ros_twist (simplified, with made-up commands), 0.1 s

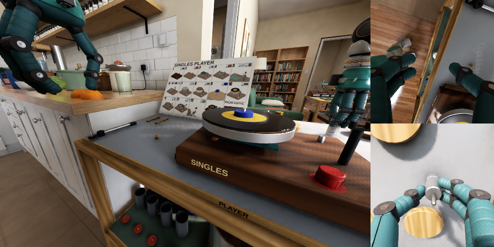R 555 -467 64, 0 2 -100, -87 49 1, 17, tips 0 -18 146, 12 16 147, -12 16 147. L 416 196 176, 0 0 -100, 96 -28 0, 50, tips 0 34 145, 12 -33 147, -12 -32 147. Base. Head 0 19. Camera 192 0 178, 95 0 -32, 0 -100 0

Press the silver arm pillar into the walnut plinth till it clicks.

right_twist: {linear: {x: -0.005, y: 0.002, z: 0.005}, angular: {x: 0.00, y: 0.00, z: 0.00}}
right_gripper: {position: 0.000}
right_thumb: {thumb_x: 0.000, thumb_y: 0.082, thumb_z: -0.042}
right_index: {index_x: 0.000, index_y: -0.068, index_z: -0.028}
right_middle: {middle_x: 0.000, middle_y: -0.063, middle_z: -0.028}
left_twist: {linear: {x: 0.000, y: 0.000, z: 0.000}, angular: {x: 0.00, y: 0.00, z: 0.00}}
left_gripper: {position: 0.050}
left_thumb: {thumb_x: 0.000, thumb_y: 0.000, thumb_z: 0.000}
left_index: {index_x: 0.000, index_y: 0.000, index_z: 0.000}
left_middle: {middle_x: 0.000, middle_y: 0.000, middle_z: 0.000}
cmd_vel: {linear: {x: 0.000, y: 0.000}, angular: {z: 0.00}}
head: {pan: 0.00, tilt: 0.00}
